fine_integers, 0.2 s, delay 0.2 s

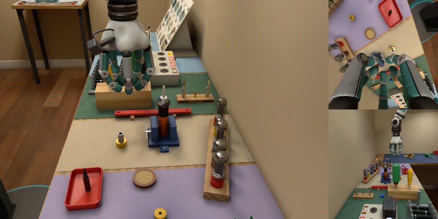R 492 -222 224, 1 0 -100, 5 100 0, 30, tips 0 -23 146, 22 -7 147, 14 19 147, -13 18 147, -22 -7 146. Base. Camera 450 -775 506, 19 82 -54, 98 -22 2
49204,-22173,22383,805,31353,-50,2994,0,-2288,14616,2196,-705,14687,1376,1898,14692,-1320,1833,14695,-2177,-704,14622,0,0,0

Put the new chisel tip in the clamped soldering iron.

56819,-15592,22409,2687,30703,-2,3001,0,-2379,14631,2187,-693,14690,1357,1971,14638,-1306,1829,14698,-2187,-712,14619,1,-1,1
